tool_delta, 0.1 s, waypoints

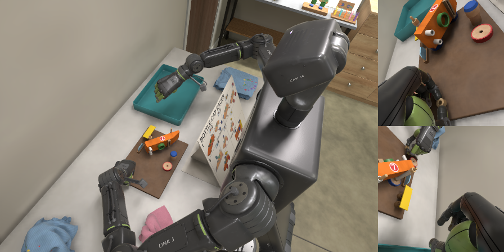R -42 787 770, -37 91 18, -67 -13 -74, 13, tips 15 27 124, 15 67 125, 6 43 74, -10 40 66, -21 39 60. L -145 945 449, 0 100 0, -16 0 -99, 3, tips 18 -34 106, 18 -59 107, 7 -44 65, -10 -41 58, -22 -41 53. Base. Camera 963, 8 78 62, 99 -11 0

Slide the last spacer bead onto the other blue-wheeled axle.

R500499500500501500501t500500500i499499501m500500500r500500499l500500500 L500500492501499499497t499499499i501502498m500500499r500498499l500500499 B500500500
